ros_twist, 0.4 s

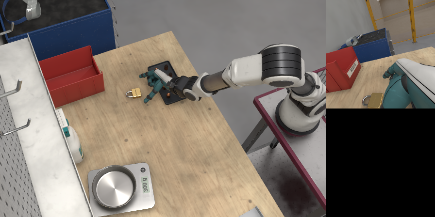R 798 -427 55, 74 -18 -64, -24 -97 0, 72, tips 15 -12 123, 15 105 124, 6 44 78, -10 41 68. Camera 1106 343 1300, -23 -45 -86, -91 41 3

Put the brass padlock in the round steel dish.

twist: {linear: {x: 0.007, y: -0.005, z: -0.004}, angular: {x: 0.00, y: 0.04, z: 0.02}}
gripper: {position: 0.071}
thumb: {thumb_x: 0.000, thumb_y: 0.003, thumb_z: 0.000}
index: {index_x: 0.000, index_y: 0.000, index_z: 0.000}
middle: {middle_x: 0.000, middle_y: 0.000, middle_z: -0.004}
ring: {ring_x: 0.000, ring_y: -0.001, ring_z: -0.004}
